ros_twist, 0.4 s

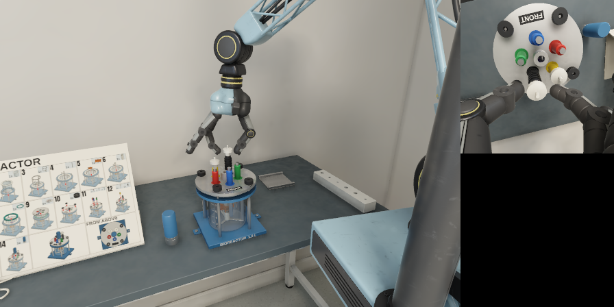R 493 351 247, 1 10 -99, 9 99 10, 36, tips 0 -31 175, 30 109 169, 0 29 178, -30 108 171. Base. Camera -278 473 535, 92 -15 -37, -18 -98 -4

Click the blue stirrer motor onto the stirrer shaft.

twist: {linear: {x: 0.000, y: 0.000, z: 0.010}, angular: {x: 0.00, y: 0.00, z: 0.00}}
gripper: {position: 0.039}
thumb: {thumb_x: 0.000, thumb_y: -0.008, thumb_z: 0.001}
index: {index_x: 0.000, index_y: 0.017, index_z: -0.014}
middle: {middle_x: 0.000, middle_y: 0.007, middle_z: 0.000}
ring: {ring_x: 0.000, ring_y: 0.005, ring_z: -0.005}
cmd_vel: {linear: {x: 0.000, y: 0.000}, angular: {z: 0.000}}
